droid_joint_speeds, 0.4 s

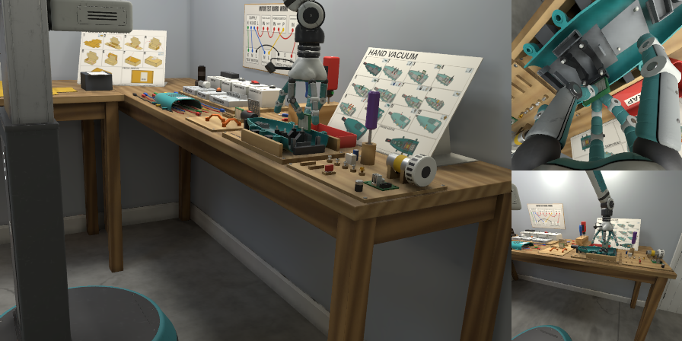R joints 35 56 84 0 39 -36, 555 -346 947, 0 0 -100, 100 2 0, 6, tips 0 -10 146, 90 -29 145, 7 9 146, -6 9 146, -92 -30 144. Torso joints 856. Base. Camera -225 -1512 1179, 46 84 -27, 88 -47 4

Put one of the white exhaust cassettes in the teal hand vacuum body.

[0.01, 0.07, -0.09, 0.05, 0.08, 0.00, 1.00, 0.000, 0.000, 0.000, 0.000, 0.000, 0.000, 0.000, 0.000, 0.000, 0.000, 0.000, 0.000, 0.000, 0.000, 0.000, 0.000, 0.000, 0.000, 0.000]
